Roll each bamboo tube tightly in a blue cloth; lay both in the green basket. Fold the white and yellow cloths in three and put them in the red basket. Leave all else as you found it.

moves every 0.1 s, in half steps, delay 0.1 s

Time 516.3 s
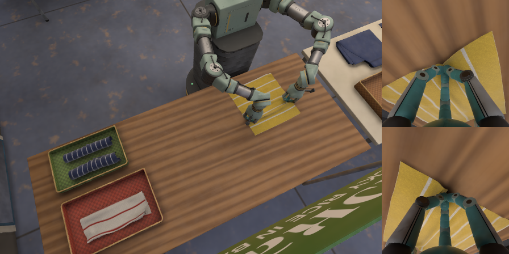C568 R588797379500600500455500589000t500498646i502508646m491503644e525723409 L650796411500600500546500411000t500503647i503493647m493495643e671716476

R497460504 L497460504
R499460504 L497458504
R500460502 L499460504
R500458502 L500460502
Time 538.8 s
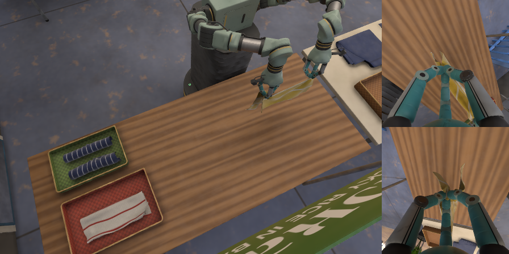C568 R587720376509597477514521597004t500493648i510507647m492507647e520676421 L645721402514594468538465414000t500503647i503493647m492496643e660675488

B500463499
B500458499
B500454499
B500450500
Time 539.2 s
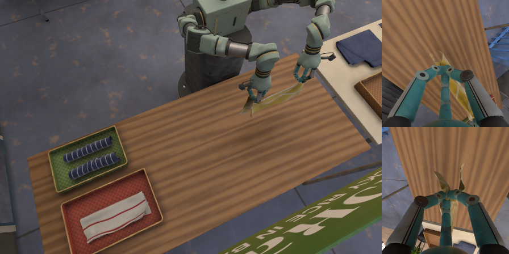C568 R573720370509597477514521597004t500493648i510507647m492507647e507676415 L631721396514594468538465414000t500503647i503493647m492496643e647675482

B500446500
B499442500
B499439499
B500435499
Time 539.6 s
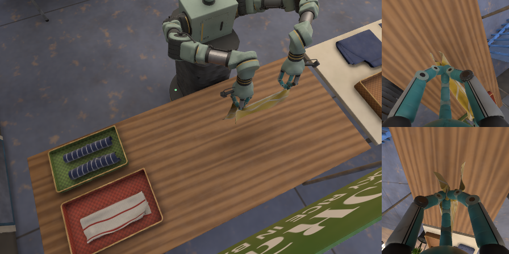C568 R553721361509597477515521597004t500493648i510507647m492507647e488676407 L611721387514594468538466414000t500503647i503493647m492496643e628675473

B500432499
B500429499
B500427499
B500425500
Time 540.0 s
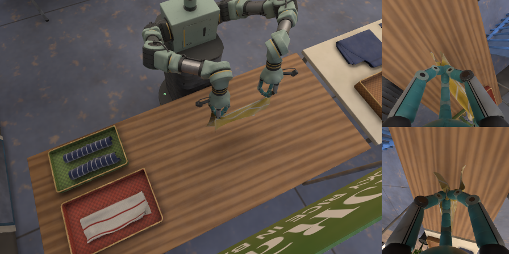C568 R528721349509597477515521597004t500493648i510507647m492507647e463676396 L586721375514594468538465414000t500503647i503493647m492496643e604675462

B500423500
B499421499
B500420499
B499419499
